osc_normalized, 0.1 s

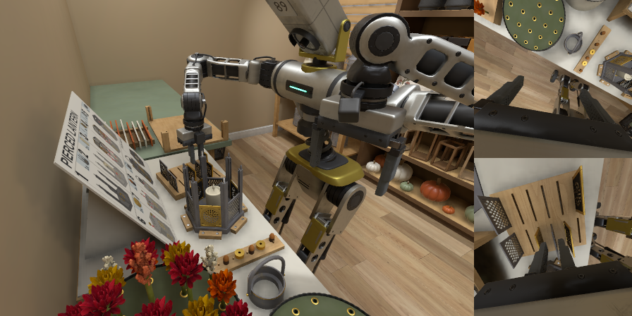R 385 -184 99, 0 0 -100, -99 -12 0, 22. L 306 352 312, 0 1 -100, 22 -98 -1, 110. Base. Camera 654 588 546, -43 -76 -48, -87 49 0

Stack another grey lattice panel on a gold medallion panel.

[-0.006, -0.002, -0.025, 0.000, 0.000, 0.000, 0.60, 0.000, 0.000, 0.000, 0.000, 0.000, 0.000, -1.00, 0.000, 0.000, 0.000]
